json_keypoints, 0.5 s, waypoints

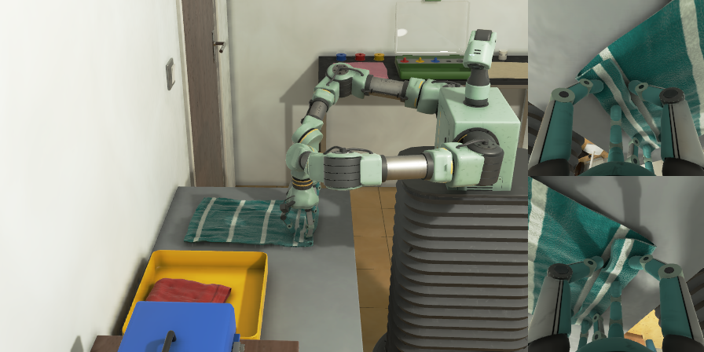R 495 -78 825, 0 0 -100, -100 6 0, 43, tips 0 -29 147, 26 15 146, -26 15 146. L 505 71 825, 0 0 -100, 100 -7 0, 43, tips 0 29 147, 26 -15 147, -26 -15 147. Base. Camera 445 1838 1891, 9 -89 -45, -100 -8 -2
{"right": {"points": [495.7, -78.2, 944.9, 527.0, -80.1, 824.8, 463.8, -76.1, 825.0], "thumb": [0.0, -29.4, 146.7], "index": [25.8, 14.9, 146.2], "middle": [-25.8, 14.9, 146.3]}, "left": {"points": [505.5, 71.6, 944.7, 536.4, 69.1, 824.6, 473.6, 73.3, 824.8], "thumb": [0.0, 29.3, 146.7], "index": [25.8, -14.7, 147.0], "middle": [-25.5, -14.7, 146.8]}, "base": [0.0, 0.0, 0.000]}

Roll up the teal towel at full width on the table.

{"right": {"points": [496.8, -78.3, 944.3, 527.9, -80.2, 824.2, 464.8, -76.2, 824.4], "thumb": [0.0, -30.0, 146.6], "index": [25.8, 14.8, 146.3], "middle": [-25.4, 15.4, 146.2]}, "left": {"points": [507.6, 71.4, 944.3, 538.4, 68.8, 824.1, 475.6, 73.1, 824.4], "thumb": [0.0, 29.4, 147.3], "index": [25.7, -14.6, 147.0], "middle": [-25.4, -14.7, 146.9]}, "base": [-0.7, 0.1, 0.000]}
